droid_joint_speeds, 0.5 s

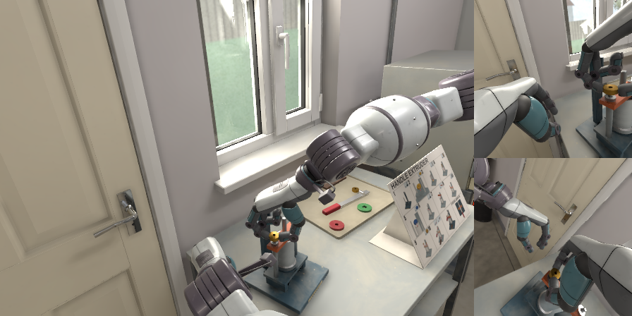R joints 75 56 -70 109 35 -63 59, 732 -245 166, 4 1 -100, 100 1 4, 8, tips 24 38 132, 26 77 135, 9 56 79. L joints 67 13 -53 70 63 -37 1, 834 -164 116, 0 -48 -88, -79 54 -30, 20, tips 22 -38 153, 30 -78 154, 6 -78 155. Torso joints 491. Base. Camera 575 329 663, 34 -84 -42, -94 -33 -9

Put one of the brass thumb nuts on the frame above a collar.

[-0.01, 0.00, 0.00, -0.01, -0.01, 0.01, 0.00, 0.91, -0.002, -0.015, 0.005, -0.003, 0.018, 0.005, 0.000, 0.000, 0.000, 0.00, 0.00, 0.00, 0.00, 0.00, 0.00, 0.00, 0.84, 0.000, 0.000, 0.000, 0.000, 0.000, 0.000, 0.000, 0.000, 0.000, 0.000, 0.000, 0.000, 0.000]
